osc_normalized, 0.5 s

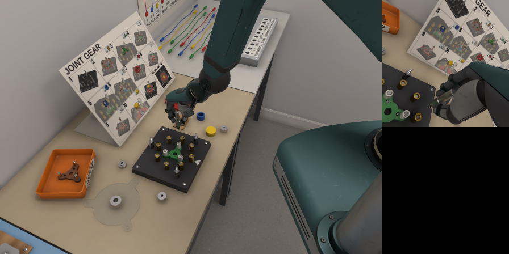R 456 342 112, 0 0 -100, 77 63 0, 11, tips 15 34 124, 24 60 125, 7 59 125. Base. Camera -177 401 733, 69 -11 -72, -15 -99 1

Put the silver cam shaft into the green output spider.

[-0.338, 0.091, -0.186, -0.004, -0.005, 0.144, 1.00, 0.000, 0.000, 0.000, 0.000, 0.000, 0.000, 0.000, 0.000, 0.000, 0.000, 0.000, 0.000]
